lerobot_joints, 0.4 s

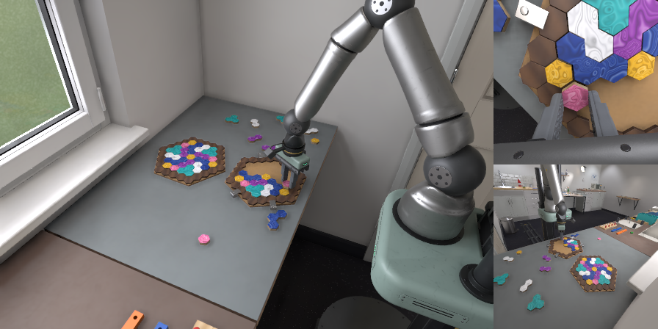R joints 32 37 18 126 -31 21 -47, 425 -109 36, 0 0 -100, 86 -51 0, 28. Torso joints 529. Base. Camera 241 709 748, 30 -73 -62, -92 -40 3
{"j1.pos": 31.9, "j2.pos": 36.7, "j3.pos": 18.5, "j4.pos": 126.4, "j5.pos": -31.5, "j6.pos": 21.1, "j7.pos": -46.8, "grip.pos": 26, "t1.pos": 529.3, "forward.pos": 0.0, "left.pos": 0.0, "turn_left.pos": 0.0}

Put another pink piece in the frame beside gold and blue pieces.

{"j1.pos": 31.3, "j2.pos": 37.5, "j3.pos": 18.0, "j4.pos": 126.0, "j5.pos": -31.8, "j6.pos": 20.7, "j7.pos": -46.3, "grip.pos": 18, "t1.pos": 529.3, "forward.pos": -0.2, "left.pos": 0.0, "turn_left.pos": 0.0}
